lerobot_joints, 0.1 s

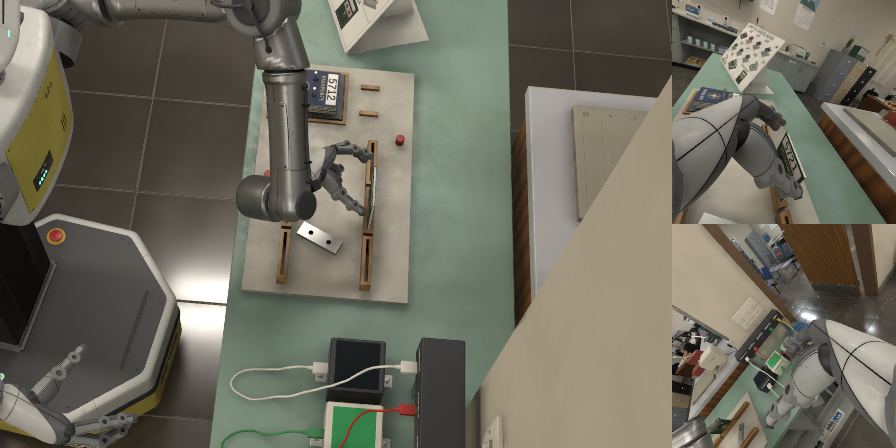R joints -8 59 65 125 -88 88 -92, 388 -430 373, 53 76 -37, 73 -64 -26, 104, tips 9 -10 133, 25 112 135, 7 113 135, -11 113 131. L joints 111 24 -119 92 -111 94 29, 674 128 146, 82 13 -56, 16 -99 0, 96, tips 9 5 133, 26 -107 135, 7 -107 135, -11 -43 71. Torso joints 704. Base. Camera 719 -833 1799, -4 46 -89, 97 22 7
{"right_j1.pos": -7.6, "right_j2.pos": 59.4, "right_j3.pos": 64.9, "right_j4.pos": 125.4, "right_j5.pos": -87.7, "right_j6.pos": 88.2, "right_j7.pos": -91.8, "right_grip.pos": 100, "right_thumb_x.pos": 8.8, "right_thumb_y.pos": -10.0, "right_thumb_z.pos": 133.1, "right_index_x.pos": 24.9, "right_index_y.pos": 112.2, "right_index_z.pos": 134.9, "right_middle_x.pos": 6.5, "right_middle_y.pos": 112.7, "right_middle_z.pos": 135.3, "right_ring_x.pos": -11.4, "right_ring_y.pos": 113.1, "right_ring_z.pos": 131.3, "left_j1.pos": 110.9, "left_j2.pos": 24.3, "left_j3.pos": -118.6, "left_j4.pos": 91.8, "left_j5.pos": -110.8, "left_j6.pos": 93.7, "left_j7.pos": 28.5, "left_grip.pos": 93, "left_thumb_x.pos": 9.5, "left_thumb_y.pos": 5.4, "left_thumb_z.pos": 133.5, "left_index_x.pos": 25.9, "left_index_y.pos": -107.1, "left_index_z.pos": 135.4, "left_middle_x.pos": 7.1, "left_middle_y.pos": -107.5, "left_middle_z.pos": 135.5, "left_ring_x.pos": -11.0, "left_ring_y.pos": -43.3, "left_ring_z.pos": 71.3, "t1.pos": 704.0, "forward.pos": 0.0, "left.pos": 0.0, "turn_left.pos": 0.0}

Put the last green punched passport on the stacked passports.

{"right_j1.pos": -7.6, "right_j2.pos": 59.4, "right_j3.pos": 64.9, "right_j4.pos": 125.3, "right_j5.pos": -87.7, "right_j6.pos": 88.2, "right_j7.pos": -91.8, "right_grip.pos": 100, "right_thumb_x.pos": 8.8, "right_thumb_y.pos": -9.9, "right_thumb_z.pos": 133.1, "right_index_x.pos": 24.9, "right_index_y.pos": 112.2, "right_index_z.pos": 134.9, "right_middle_x.pos": 6.5, "right_middle_y.pos": 112.7, "right_middle_z.pos": 135.4, "right_ring_x.pos": -11.4, "right_ring_y.pos": 113.0, "right_ring_z.pos": 131.4, "left_j1.pos": 109.9, "left_j2.pos": 23.7, "left_j3.pos": -119.1, "left_j4.pos": 90.5, "left_j5.pos": -111.7, "left_j6.pos": 93.3, "left_j7.pos": 28.6, "left_grip.pos": 93, "left_thumb_x.pos": 9.3, "left_thumb_y.pos": 5.5, "left_thumb_z.pos": 133.5, "left_index_x.pos": 25.9, "left_index_y.pos": -107.2, "left_index_z.pos": 135.3, "left_middle_x.pos": 7.1, "left_middle_y.pos": -107.6, "left_middle_z.pos": 135.5, "left_ring_x.pos": -11.0, "left_ring_y.pos": -43.3, "left_ring_z.pos": 70.5, "t1.pos": 703.9, "forward.pos": 0.0, "left.pos": 0.0, "turn_left.pos": 0.0}
